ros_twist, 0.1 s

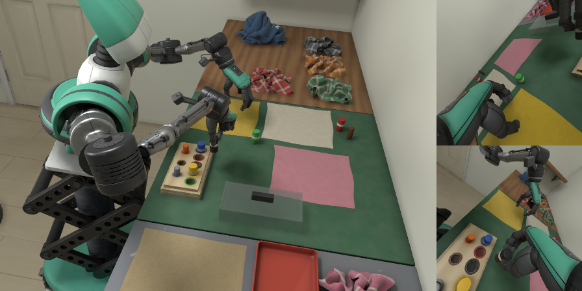R 392 -105 958, -1 0 -100, 30 95 0, 18, tips 15 30 124, 24 63 125, 6 62 125, -10 43 56, -22 41 51. L 478 139 933, 0 1 -100, -83 56 0, 45, tips 15 -17 124, 24 -77 125, 6 -77 125, -10 -40 66, -21 -39 60. Base. Camera 326 -1037 1643, 7 79 -60, 100 -5 5

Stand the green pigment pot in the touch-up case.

right_twist: {linear: {x: 0.000, y: 0.000, z: 0.000}, angular: {x: 0.00, y: 0.00, z: 0.00}}
right_gripper: {position: 0.003}
right_thumb: {thumb_x: 0.000, thumb_y: 0.000, thumb_z: 0.000}
right_index: {index_x: 0.000, index_y: 0.000, index_z: 0.000}
right_middle: {middle_x: 0.000, middle_y: 0.000, middle_z: 0.000}
right_ring: {ring_x: 0.000, ring_y: 0.000, ring_z: 0.000}
right_little: {little_x: 0.000, little_y: 0.000, little_z: 0.000}
left_twist: {linear: {x: 0.000, y: 0.000, z: 0.000}, angular: {x: 0.00, y: 0.00, z: 0.00}}
left_gripper: {position: 0.046}
left_thumb: {thumb_x: 0.000, thumb_y: 0.000, thumb_z: 0.000}
left_index: {index_x: 0.000, index_y: 0.000, index_z: 0.000}
left_middle: {middle_x: 0.000, middle_y: 0.000, middle_z: 0.000}
left_ring: {ring_x: 0.000, ring_y: 0.000, ring_z: 0.000}
left_little: {little_x: 0.000, little_y: 0.000, little_z: 0.000}
cmd_vel: {linear: {x: 0.012, y: 0.176}, angular: {z: -0.53}}
